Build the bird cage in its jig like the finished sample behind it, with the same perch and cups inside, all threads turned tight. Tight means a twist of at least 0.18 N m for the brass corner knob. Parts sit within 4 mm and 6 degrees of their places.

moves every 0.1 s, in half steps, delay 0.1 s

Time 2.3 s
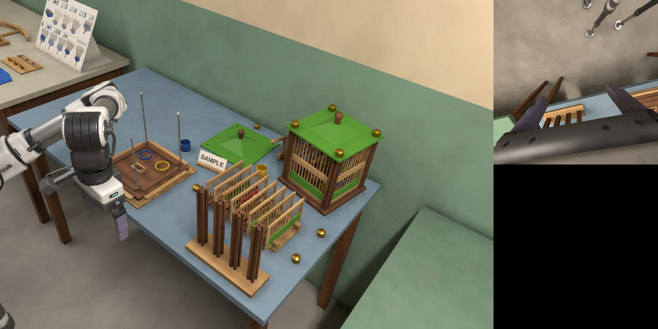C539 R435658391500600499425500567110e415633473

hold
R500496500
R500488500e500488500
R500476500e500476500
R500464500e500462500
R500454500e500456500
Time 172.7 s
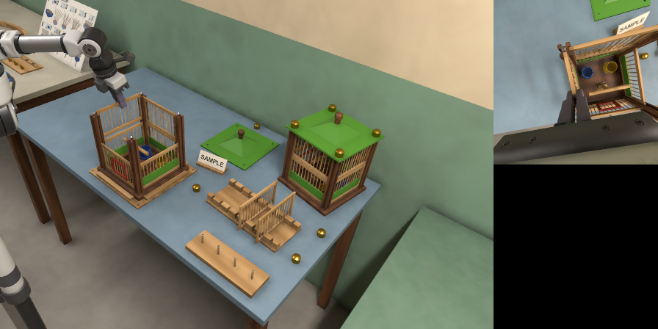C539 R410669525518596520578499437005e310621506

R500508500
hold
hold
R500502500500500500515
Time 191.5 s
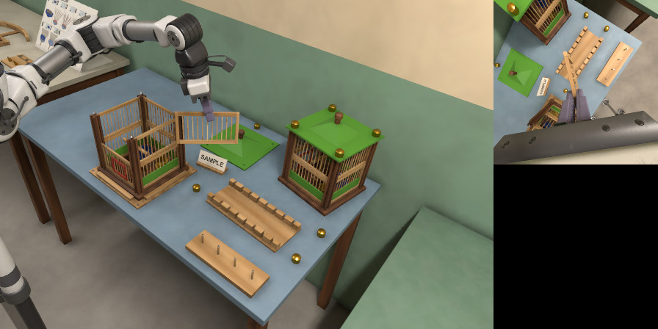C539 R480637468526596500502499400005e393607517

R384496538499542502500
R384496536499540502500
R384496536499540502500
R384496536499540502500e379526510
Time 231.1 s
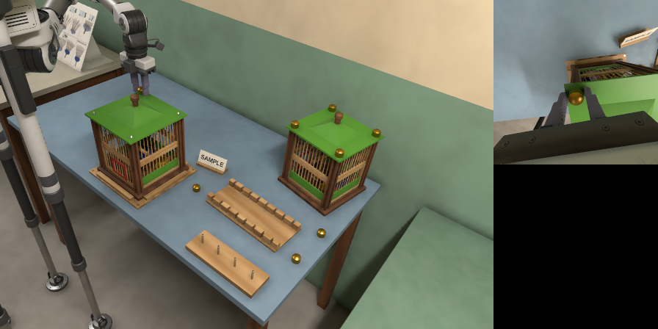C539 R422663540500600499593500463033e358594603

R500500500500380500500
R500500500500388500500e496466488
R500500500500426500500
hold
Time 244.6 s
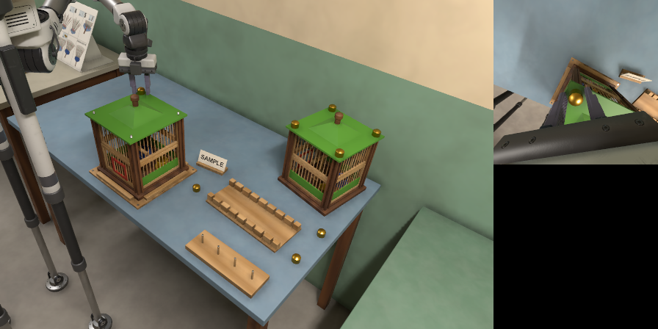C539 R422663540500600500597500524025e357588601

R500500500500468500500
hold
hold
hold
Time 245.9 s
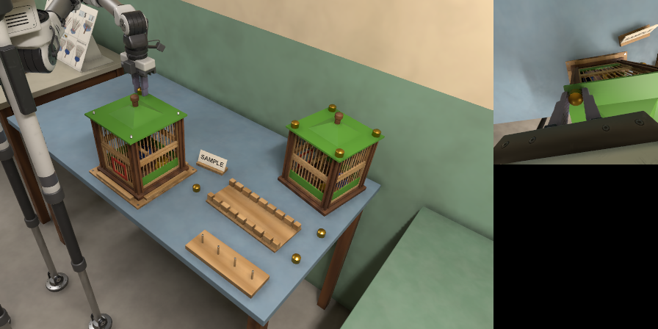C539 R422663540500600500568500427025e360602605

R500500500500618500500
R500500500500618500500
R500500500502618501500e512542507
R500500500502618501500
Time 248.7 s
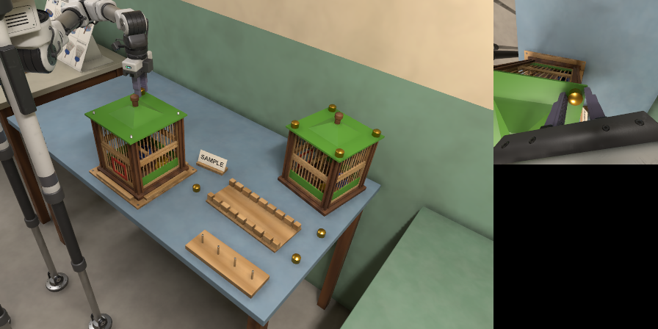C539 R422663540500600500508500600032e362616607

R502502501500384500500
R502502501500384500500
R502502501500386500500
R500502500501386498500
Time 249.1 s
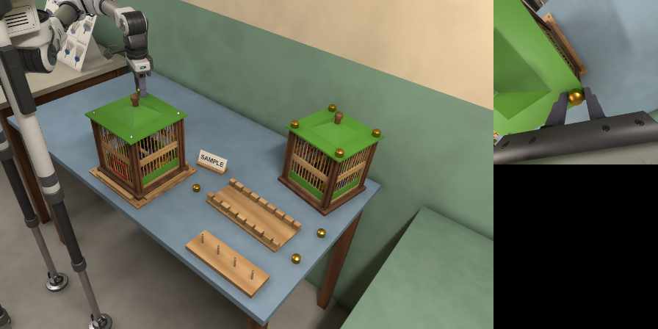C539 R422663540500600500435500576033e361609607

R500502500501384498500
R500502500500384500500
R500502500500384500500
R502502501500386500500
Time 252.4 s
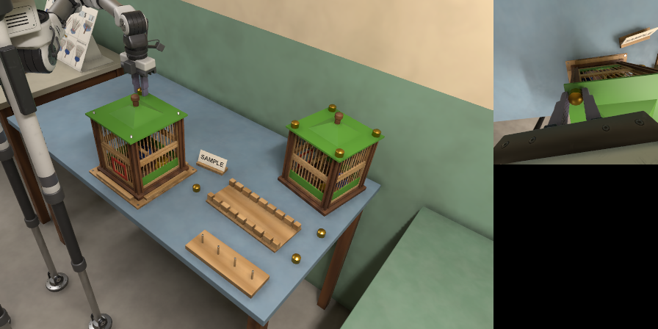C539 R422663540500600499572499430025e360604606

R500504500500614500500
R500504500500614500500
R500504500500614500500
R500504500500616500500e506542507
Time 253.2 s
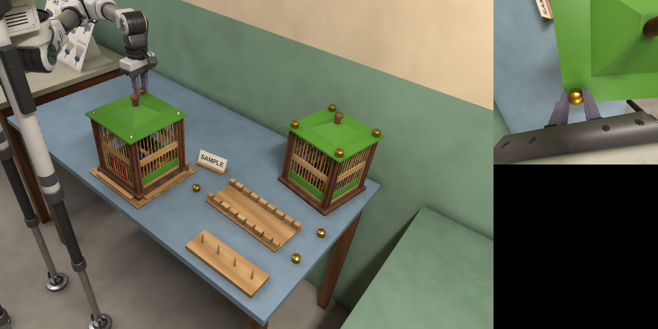C539 R422663540500600499434499425025e363617607

R500504500500578500500
R500504500500566500500
R500504500500564500500
R500504500500564500500
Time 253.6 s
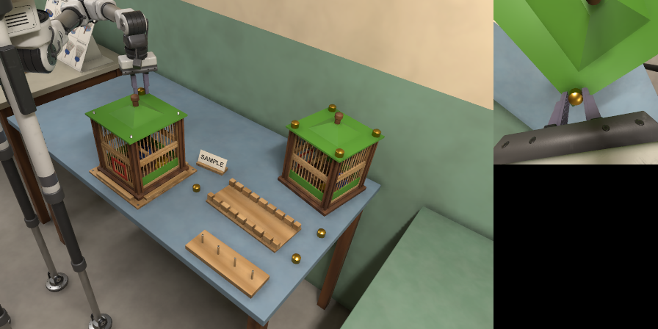C539 R422663540500600499407500464025e363618607

R500504500500564500500e498494499
R500504500500564500500e491478501
R500504500500564500500
R500504500500564500500
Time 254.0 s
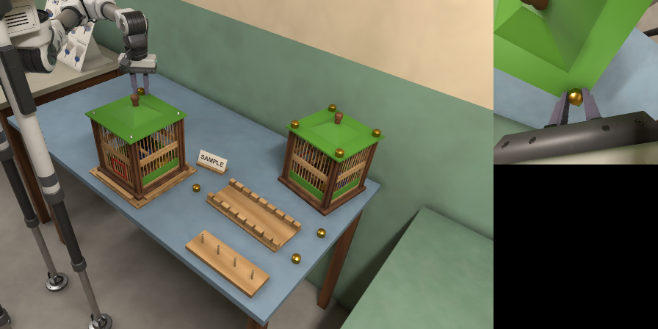C539 R422663540500600499400500506025e363616607

R500504500500560500500
R500504500500540500500
hold
R500504500500506500500
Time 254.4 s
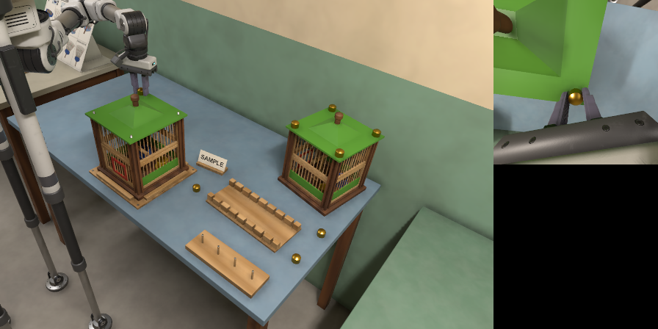C539 R422663540500600499405500532025e363618607

hold
hold
R500504500500526500500
R500504500500550500500
R500504500500564500500e496490500
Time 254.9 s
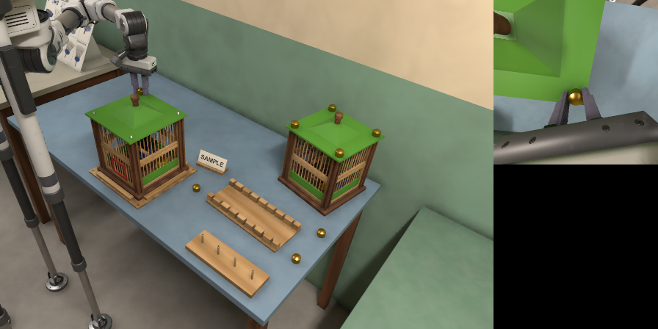C539 R422663540500600499409500541025e363619607

R499504502500564500500e492478499
R501504503500564500500
R501504503500564500500
R502504501500564500500
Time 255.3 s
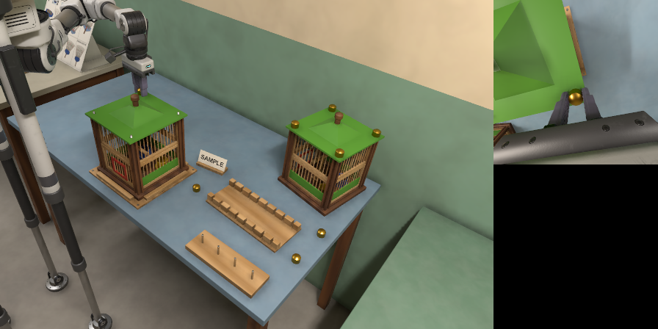C539 R422663540500600499433501574025e363617607

R500504500500564500500
R500504500500564500500e499488497
R500504500500560500500e497478497
R500504500500542500500
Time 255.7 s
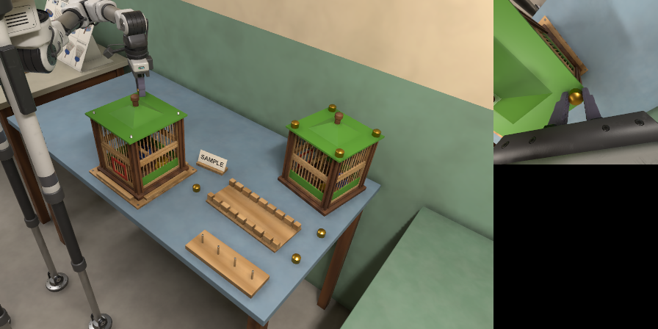C539 R422663540500600499469501595025e363616607

hold
hold
hold
R500500500500500500500
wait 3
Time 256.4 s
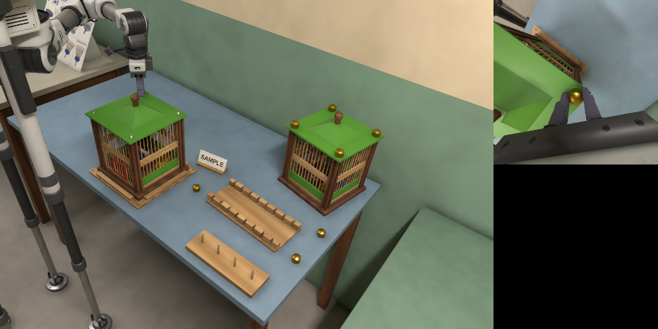C539 R422663540500600499481501598025e362616607

R500500500500500500514
hold
hold
hold
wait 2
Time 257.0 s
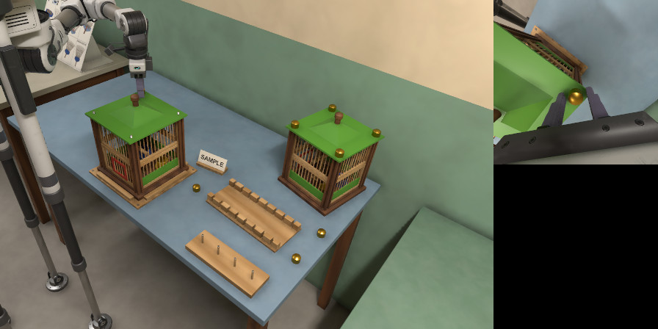C539 R422663540500600499481501598039e362616607

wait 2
R500476500500502500500
R500448500
R500418500e497436490
R499406502e486414486
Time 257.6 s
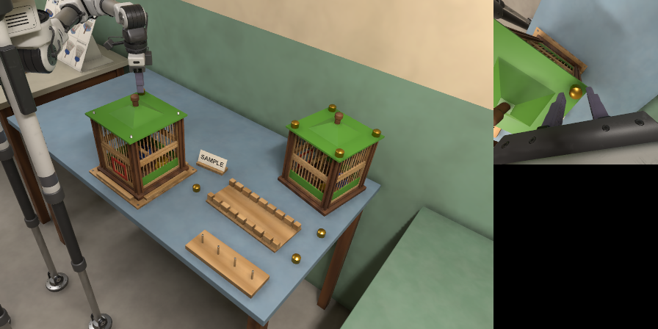C539 R422654540500600499481501598039e362610607

R500412500e491424484
R500430500e495456490
R500462500
R500486500
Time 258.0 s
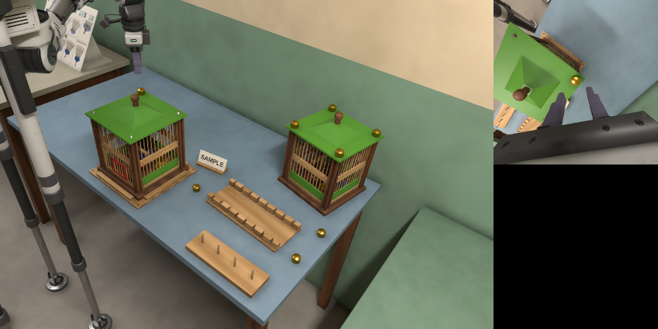C539 R422640540500600499481501598039e361599605

hold
hold
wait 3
B499499500
B498496500
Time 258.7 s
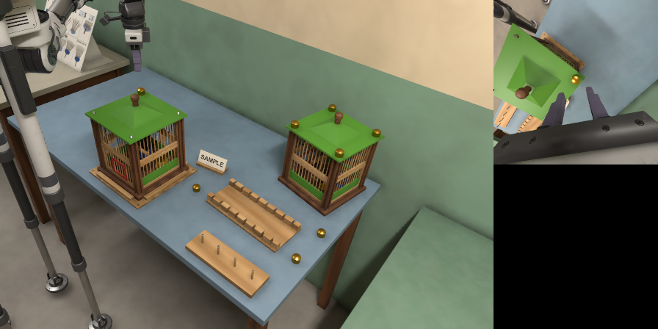C539 R422640540500600499481501598039e361599604

R500500500 B497493500
B496490500
B494488500
B493485500
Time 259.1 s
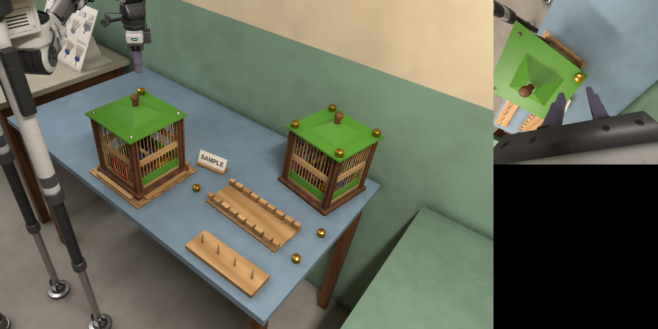C539 R424640536500600499481501598039e363599601

B491482500
B490479500
B489476500
B488474500
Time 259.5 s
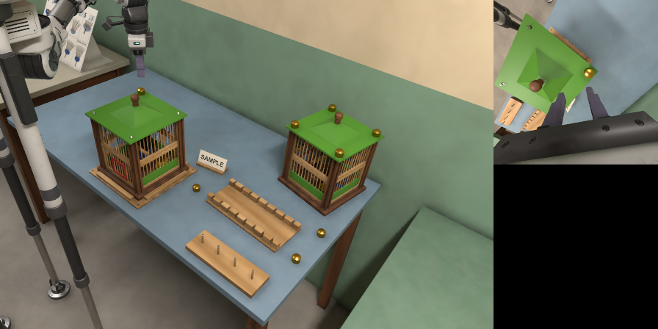C539 R428640528500600499481501598039e366599593

B487472500
B486470500
B485467500
B483465500
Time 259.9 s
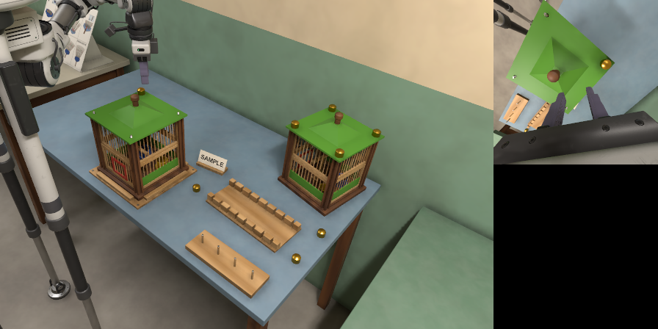C539 R433640517500600499481501598039e372599581

B482463500
B482461500
B481459500
B480457500
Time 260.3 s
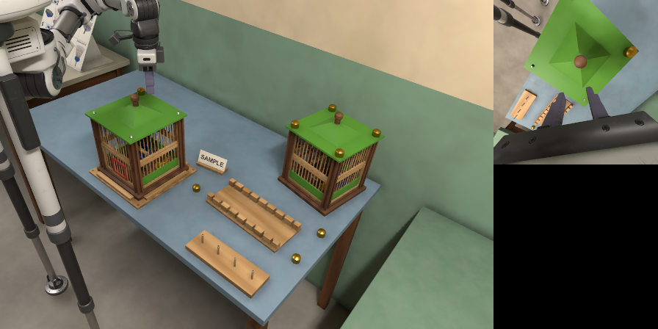C539 R441640501500600499481501598039e379599566

B479456500
B479455500
B478454500
B478452500
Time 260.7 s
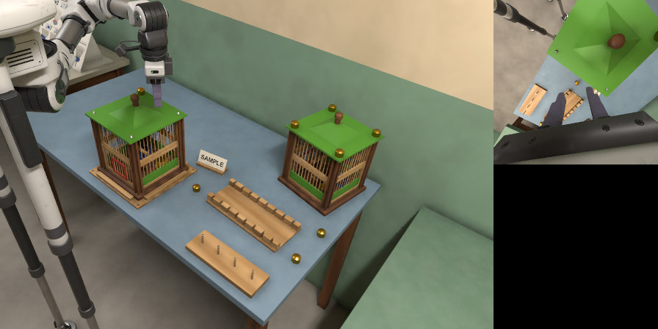C539 R449640483500600499481501598039e388599548

B477451500
B477451500
B477451500
B477450500
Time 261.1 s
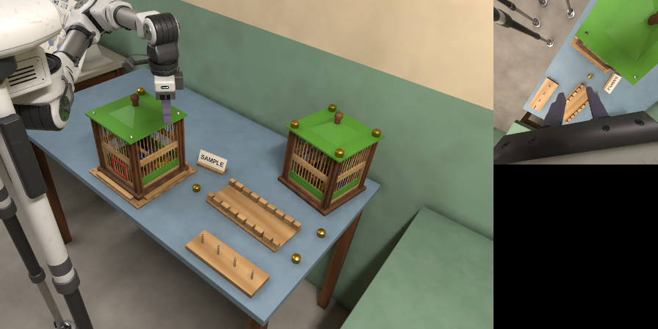C539 R459640464500600499481501598039e397599529

B477450500
B476450500
B476450500
B477450500
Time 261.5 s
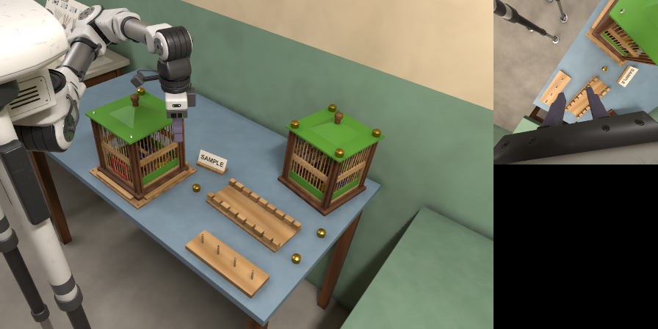C539 R468640444500600499481501598039e407599509

B477451500
B477452500
B477452500
B478453500
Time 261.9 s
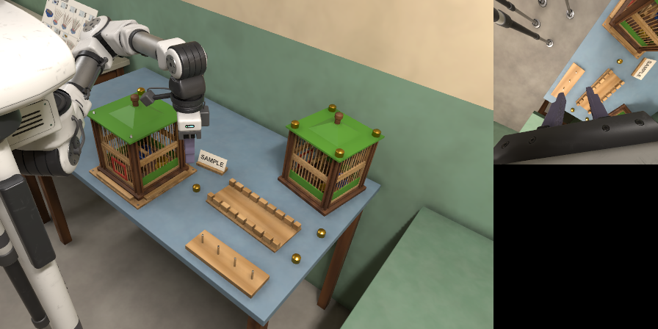C539 R477640424500600499481501598039e416599489

B479454500
B480456500
B480457500
B481459500
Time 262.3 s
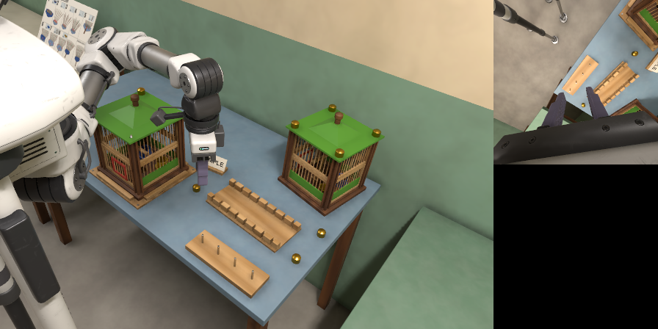C539 R486640407500600499481501598039e425599471

B481460500
B482462500
B483464500
B485467500
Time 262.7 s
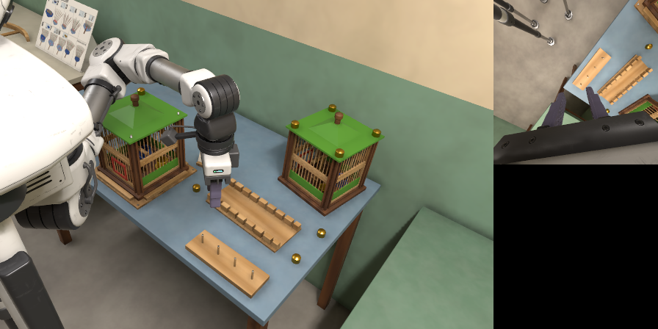C539 R493640391500600499481501598039e432599456

B486469500
B486471500
B487473500
B488476500
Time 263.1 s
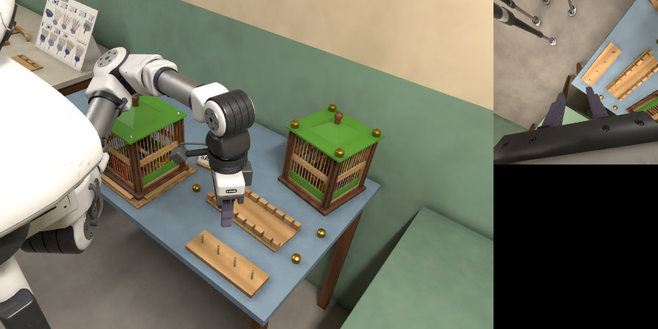C539 R499640380500600499481501598039e438599444

B490479500
B491481500
B493484500
B494486500
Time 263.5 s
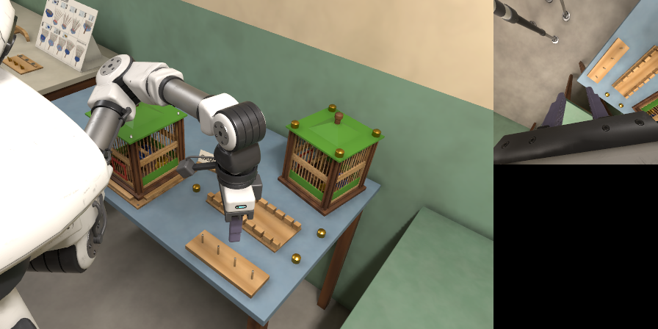C539 R503640372500600499481501598039e442599437

B495490500
B496492500
hold
hold
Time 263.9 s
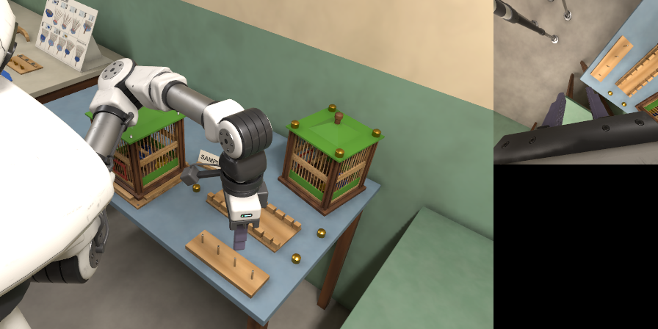C539 R504640368500600499481501598039e443599433

hold
hold
hold
R499502502
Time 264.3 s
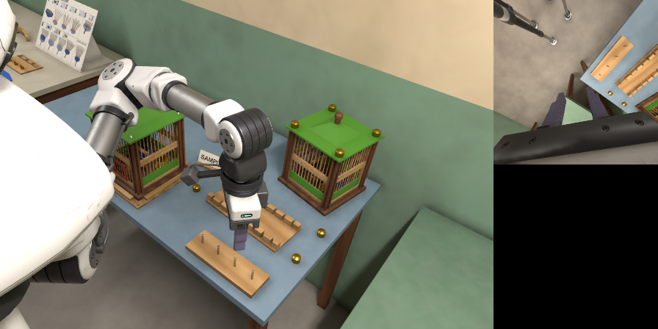C539 R504640369500600499481501598039e443599433

R494514523500496500500
R487528546500490500500e441506504
R481542570500470500500e409494498
R478548583500452500500e400498495
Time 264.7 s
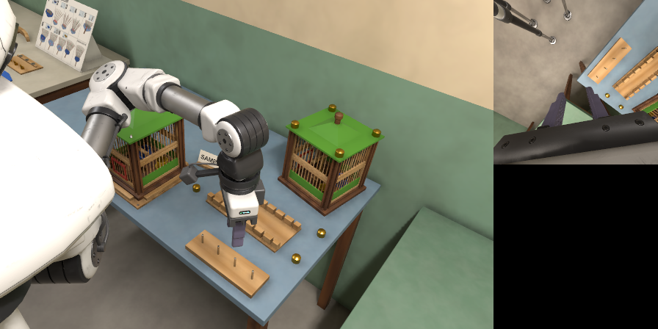C539 R502645377500600499473501596039e433600434

R478548583500438500500
R480544576500432500500
R483540568500428500500
R482538566502428501500
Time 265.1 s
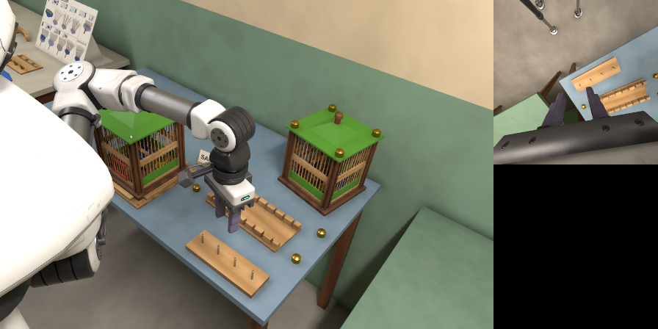C539 R498654392500600499433501575039e417602432

R482538566502428501500
R482538566502430501500
R482538566501430498500
R482538566500430500500
